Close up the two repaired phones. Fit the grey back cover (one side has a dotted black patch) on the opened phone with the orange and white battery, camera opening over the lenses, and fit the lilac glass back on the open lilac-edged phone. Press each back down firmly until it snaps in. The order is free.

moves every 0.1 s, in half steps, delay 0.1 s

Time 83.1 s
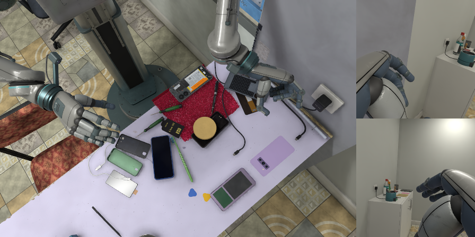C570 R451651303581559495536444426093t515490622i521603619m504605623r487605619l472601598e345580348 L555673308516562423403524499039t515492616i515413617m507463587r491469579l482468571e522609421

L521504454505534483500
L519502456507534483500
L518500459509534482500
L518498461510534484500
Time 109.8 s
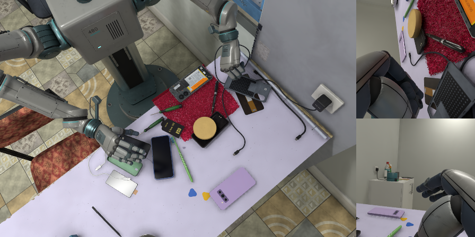C570 R451713304581558495536444426093t515490622i521603619m504605623r487605619l472601598e345642348 L536726367556579473543500590000t521455580i518450619m506463589r492469578l481468571e461630412

hold
hold
L500500500t499500506i499492502
Lt497510526i497475504
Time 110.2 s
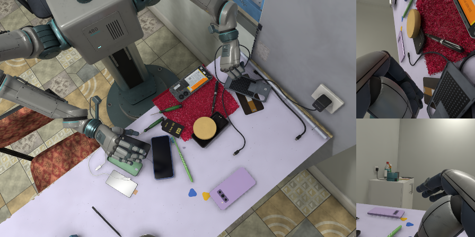C570 R451713304581558495536444426093t515490622i521603619m504605623r487605619l472601598e345642348 L536726367556579474543500590000t521455581i517448620m506463589r492469578l481468571e461630412

Lt495534540i498458502
Lt494551534i499457497l501500500
Lt497543516i501471495
Lt498526502
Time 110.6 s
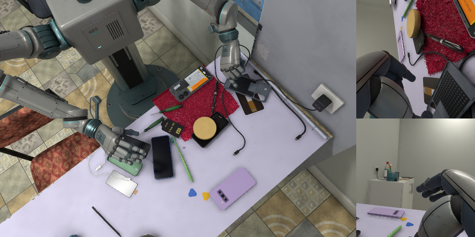C570 R451713304581558495536444426093t515490622i521603619m504605623r487605619l472601598e345642348 L536726367556579474543500591057t515503623i516399619m506464587r492469578l481468571e461630412

hold
Lt500505500l501499500
Lt500502500
Ri499500500m500494501r500499500
Ri497500500m500474499r500482503l500494503
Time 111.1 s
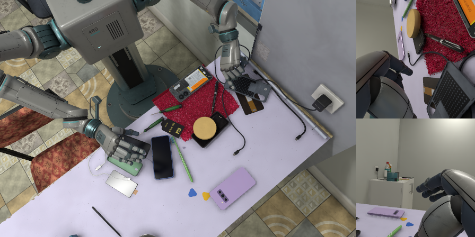C570 R451713304581558495536444426093t515490622i521603619m504604623r487605619l472601598e345642348 L536726367556579474542500591065t515510622i516397619m506464587r492469578l482468571e461630412

Ri495500500m501447484r501452496l501474507
Rm502442468r502438475l507445495
Ri497500500m502460467r503449462l509442475
Rr503473464l508460467
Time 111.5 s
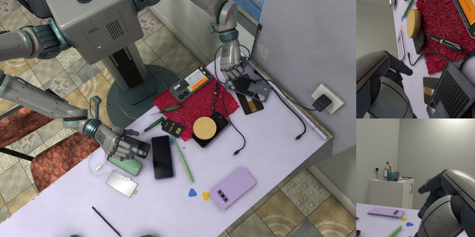C570 R451713304581558495536444426067t515490622i516603619m505541597r489541600l477549596e345642348 L536726367556579474542500591064t515510622i516397619m506464587r492469578l482468571e461630412

Rm501495490r501491483l503485477
Rr501498496l503496489
Rr500499497l501499496 L500504500t500495500i499504501
Rr500499495l501499497 L502522498502500502500
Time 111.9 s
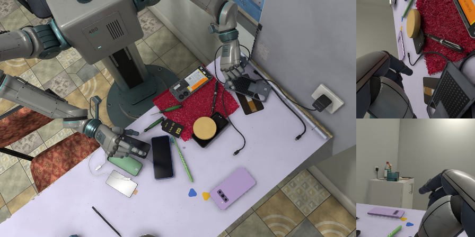C570 R451713304581558495536444426064t515490622i515603619m506536587r491532582l482533572e345642348 L536726367556579474542500591063t515509622i516398619m506464587r492469578l482468571e461630412

L505542493503498506500t500495500
L507550491503498506500t500496500
L505550493503500504500
L504540497500500502500
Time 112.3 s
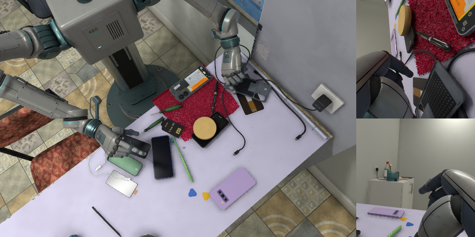C570 R451713303581559495536444426064t515490622i515603619m506536587r491531579l482532570e345642348 L537736366553581476542499591055t515503622i515401620m506464587r492469578l482468571e468633407

L504528499t500497500i500499500m500500499r500500499l501500500
L502514500t500491501i500505502m500501497r500501497l501501498
Lt500501500i500501500m500499500r499500500l501500500
Lt500501500m500500501
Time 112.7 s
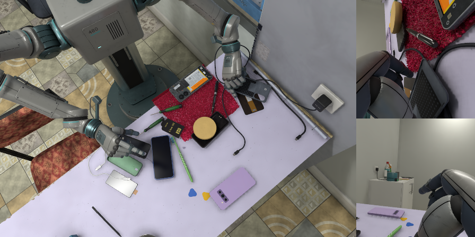C570 R451713304581558495536444426064t515490622i515603619m506536587r491531579l482532570e345642348 L537740366553581476542500591052t515500622i515402620m506464586r491469578l482468570e471634406

Lt500497499i500505501r500499501
Lt500490499i500511502
Lt500489500
Lt500490500i500508501
Lt500499500i500499500m500500499
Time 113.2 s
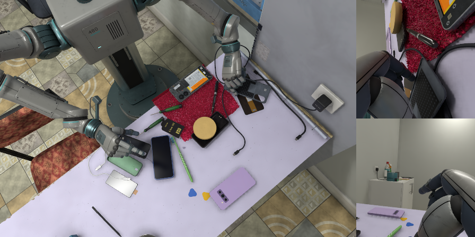C570 R451713304581558495536444426064t515490622i515603619m506536587r491531579l482532570e345642348 L537740366553581476542500591039t515492622i515411622m506464587r492468578l482468570e471634406

Lt501497500i501502500m500501497r500501496l501500498
Lm500501496l501501497
Lt501489499i501510501m500502496r500501496l501501496
Lt500489499i500510501m500501496r500501496
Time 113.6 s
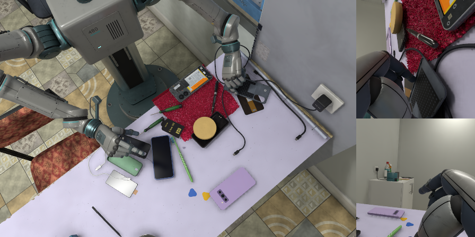C570 R451713304581558495536444426064t515490622i515603619m506536587r491531579l482532570e345642348 L537740366553581476542500591035t515489622i515413622m506465583r492469575l482469567e471634406

Lt500489499i500510501m500501497r500501496l501500498
Lt501492500i500509501m500500497r500501496l501500498
Lt502491499i501510501m500501497r500501496l501500498
Lt502490499i501511501m500501497l501500498
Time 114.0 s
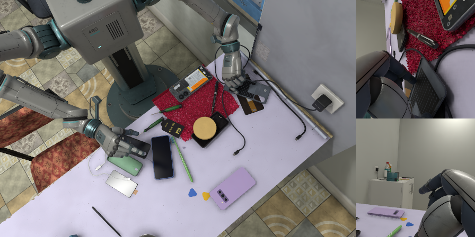C570 R451713304581558495536444426064t515490622i515603619m506536587r491531579l482532570e345642348 L537740366553581476542500591028t514484622i515416623m506466579r492470571l483469564e471634406

R502498500t500504500i500497501 L500500500500500502500t501489498i501512500m500501497r500500496l501500498
R507490495501498494500t500514502i500488503m500499499r500500498l501500499 L500490498501500506500t502488498i501513500m500500497l501500498
R515482490502496488500t500503500i500497501m499500500r500500499l501500501 L499478496501500508500t502486497i501515500m500500497r500500496l501500498
R518476485505496483500t500518501i500484503m500499498r501499497l501500499 L494464491502500514500
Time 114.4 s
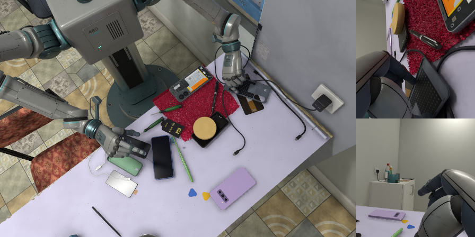C570 R452711302583555497535443426052t515498623i515596621m506536586r491531578l482532570e344644346 L537738366550583476542501591015t516476621i515426623m507467575r492471568l483469561e470634407

R518470487507494479500t500496499i500504499m500501501r501500500l500500501 L488452486503500520500t501487497i501514498m500500497r500500496l501500498
R517470491506494477500 L482446479504500524500t499509502i499494500m500497510r499499509l499499509
R510482496503496483500r500500501 L485462482503500518500m500497511
R504494499
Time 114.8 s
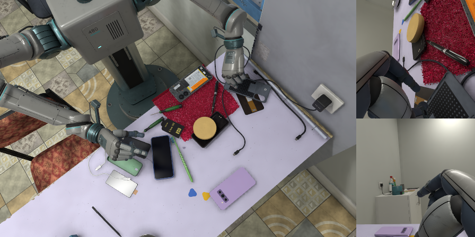C570 R456705301590543502529441425057t515496622i515599620m506537587r492531578l482532570e342649342 L533728362538590479541504591015t515476621i515427623m507465582r492470574l482469566e465632409

Lm500499505r500499503
Li500499500r500499502l501499502
Rt500499500
Lt500501500i500499500
L502502502500500498500t500513500i500487499
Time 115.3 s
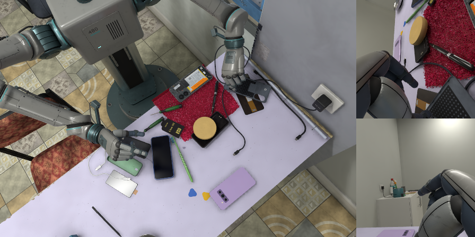C570 R456705301591542502529441425059t515494622i515600620m506537587r492531579l482532570e342650342 L533728362537590478541505591022t515481622i515424623m507464587r491469578l482468570e465632409

L503502506501498496500t500522500i500479497l500500501
L505504507501498494500t500519500
L505506507501498492500
L508510509501498492500
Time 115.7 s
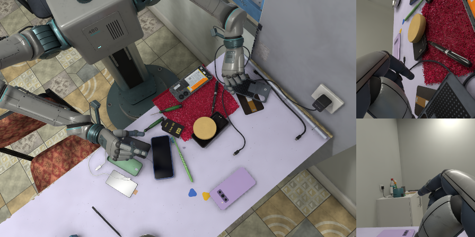C570 R456705301591542502529441425059t515494622i515600620m506537587r492531579l482532570e342650342 L535729363542588480540502592054t515502622i515403620m507464587r491469579l482468570e464632409

L508510509501498492500
L508512509501498492500
L505512505499498494500
L503514504499500496500
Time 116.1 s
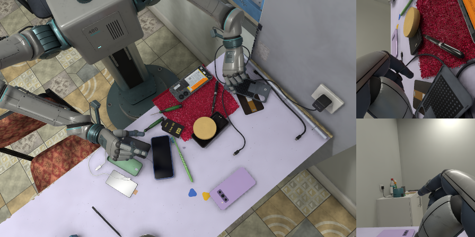C570 R456705301591542502529441425059t515494622i515600620m506537587r492531579l482532570e342650342 L536732365546586480539500592054t515503622i515403620m507464587r491469579l482468570e465632408

L503514504499500496500
L502510502
Lt500499500i500496499
L500510500i500498500
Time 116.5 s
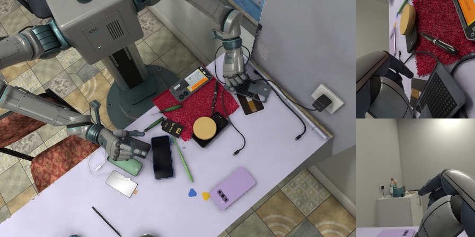C570 R456705301591542502529441425059t515494622i515600620m506537587r492531579l482532570e342650342 L537734365548586480539500592055t515503622i515402620m507464587r491469579l482468570e466632408

L502524500
L504532499
L504530497i500503501
L502520498t500495500r500500499
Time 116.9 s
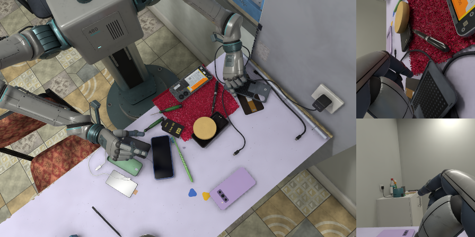C570 R456705301591542502529441425059t515494622i515600620m506537587r492531579l482532570e342650342 L537740365548586480539500592054t515502622i515402620m507464587r491469579l482468570e470634406

L500508500t501500500i500501500
Lt500501500i500501500
Lt500498500i500502501
Lt500488500i500510502
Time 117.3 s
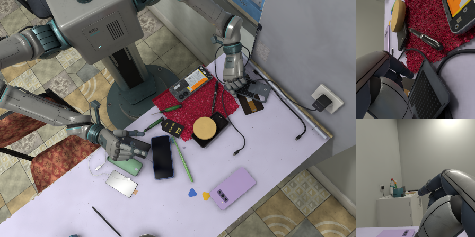C570 R456705301591542502529441425059t515494622i515600620m506537587r492531579l482532570e342650342 L537740365548585480539500592052t515501622i515404621m507464587r491469578l482468570e471635406

Li500508502
Lt500490500i500510502
Lt500499500i500502500
Lt501496500i501505501m500501497r500501497l501500498
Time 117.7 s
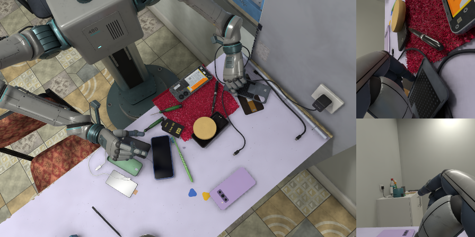C570 R456705301591542502529441425059t515494622i515600620m506537587r492531579l482532570e342650342 L537740365548585480539500592041t515494622i515411622m507464587r491469578l482468570e471635406

Lm500501496r500501496l501500497
Lt501492500i501507501m500502496r500501496l501501497
Li500507501m500501496r500501496l501500497
Lt500492500i500507501r500501496
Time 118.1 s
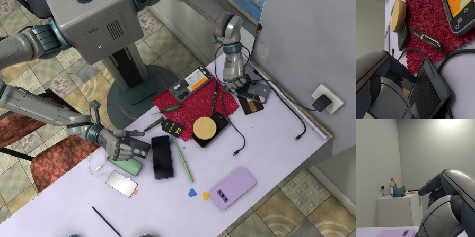C570 R456705301591542502529441425059t515494622i515600620m506537587r492531579l482532570e342650342 L537740365548585480539500592036t515491622i515414623m507466582r492470574l482469567e471635406

Lt500492499i500506500m500500498l501500498
Lt501492499i501507500m500500498r500500497
Lt501492499i501508500m500501498r500500497l501500499
Lt501491500i501509501m500501497r500500497l501500498
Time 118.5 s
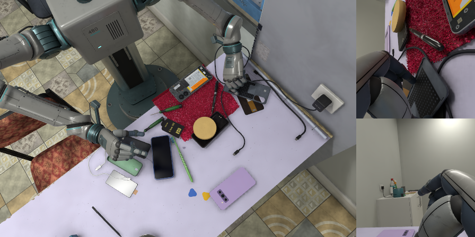C570 R456705301591542502529441425059t515494622i515600620m506537587r492531579l482532570e342650342 L537740365548585479539500592030t514486622i515416623m507466579r492470572l483469564e471635406

Lt501493500i501510501m500501497r500501496l501500498
Lt502492499i501511500m500500497l501500498
Lt502490498i501512500m500500497r500500496l501500498
L502502500502500500500t502489498i501513500m500500497l501500498
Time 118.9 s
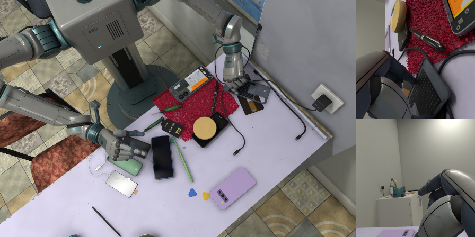C570 R456705301591542502529441425059t515494622i515600620m506537587r492531579l482532570e342650342 L537740365548585480539500592029t514485622i515417623m507467575r492471568l483469561e471635406

Lt502488498i501514500m500501497r500500497l501500498
Lt503487498i502516500m500501497r499500496l501500498
hold
hold
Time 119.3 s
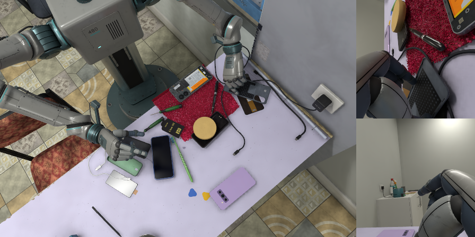C570 R456705301591542502529441425059t515494622i515600620m506537587r492531579l482532570e342650342 L537740365548585480539499592028t514485622i515417623m507468572r492471565l483469558e470635405

R493486497500496498500 L500494500500500502500m500500498r500500498l500500499
R485472496501492496500 L500488500501500504500
R477462498503490491500 L498480498501500508500
R478458502504488485500 L495472495502500510500
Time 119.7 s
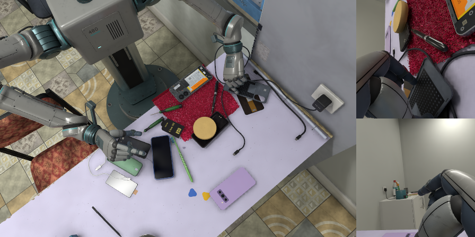C570 R453698300592537507530440426059t515494622i515600620m506537587r492531579l482532570e337651343 L537737365544588481539500592028t516486622i515418623m507468570r492471564l482469557e469634406

R483462507505490481500 L490462489500502514500
R488468512507492479500 L483454484501502520500
R493476517508494476500 L476442476504502526500
R497480519508496476500 L466434467505504532500
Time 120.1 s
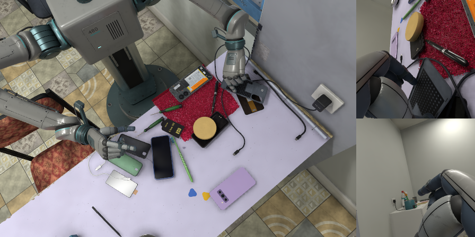C570 R451692303596524514526440424059t515494622i515600620m506537587r492531579l482532570e330657343 L533728361532593481540504592028t516486622i515419623m507468570r492471564l482469557e465632408

R501484518508500476500 L459432462504504536500
R505488517508500476500 L455434459504504538500
R507492519509500478500 L453438457504504538500
R509494517511502478500 L452438455504504538500
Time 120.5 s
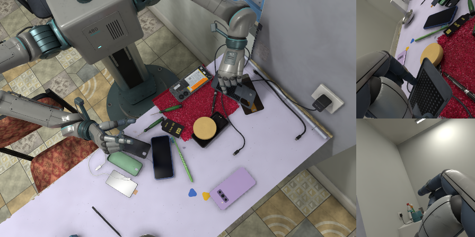C570 R452688307599506515516441421059t515494622i515600620m506537587r492531579l482532570e330661340 L522714353506599484541512591028t516486622i515419623m507468570r492471564l482469557e462632409

R511494516510502476500 L452440455502504536500
R513494516508502476500 L450442453502504536500
R515496516508504476500 L450442453504504538500
R514498514509504478500 L450444453504504538500
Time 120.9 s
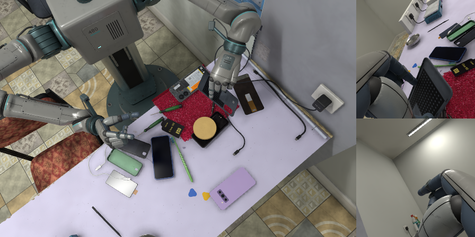C570 R454686310599488512504445417059t515494622i515600620m506537587r492531579l482532570e335664335 L511701343479597487539520590028t516486622i515419623m507468570r492471564l482469557e463632408

R516498514511504478500 L450444451502504538500
R516496514508504476500 L450446453502504536500
R518498513508504476500 L448446454504504536500
R520498511509506478500 L448446454504504538500
